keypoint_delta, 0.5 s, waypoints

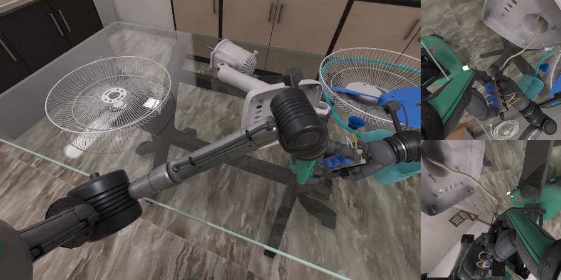R 244 398 277, -93 -30 -19, -33 94 11, 0, tips 17 38 106, 19 53 108, 7 45 64, -10 43 57, -22 42 52. L 246 371 244, 92 39 3, 39 -90 -21, 54, tips 11 -11 124, 25 -83 125, 6 -78 125, -10 -43 56, -22 -41 51. Camera 543, -2 77 63, 100 2 0

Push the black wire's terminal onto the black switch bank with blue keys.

R489497502501501491501501491t502514493i503486492m500501499r500500501l500500500 L501501501494514503506487496t508456487i497525495m500517495r500500500l500500500
